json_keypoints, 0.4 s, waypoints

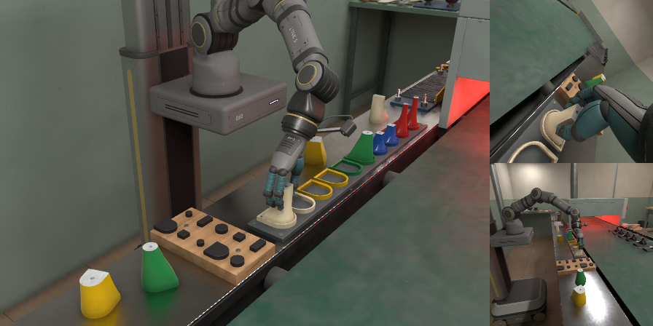R 523 -342 820, -4 1 -100, 1 -100 -1, 31, tips 13 17 105, 21 61 105, 6 61 106. Base. Camera 959 -1006 1277, -56 70 -44, 78 62 0
{"arm": {"points": [527.3, -343.1, 940.3, 522.3, -316.5, 820.5, 522.7, -367.9, 820.2], "thumb": [12.6, 17.2, 104.6], "index": [20.5, 61.2, 105.5], "middle": [5.6, 61.2, 105.5]}, "base": [0.0, 0.0, 0.000]}

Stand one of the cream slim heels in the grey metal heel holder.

{"arm": {"points": [527.5, -342.9, 954.4, 522.5, -310.4, 834.8, 522.9, -373.5, 834.2], "thumb": [12.6, 11.4, 104.6], "index": [20.6, 67.2, 105.3], "middle": [5.7, 67.6, 105.5]}, "base": [0.0, -0.1, 0.000]}
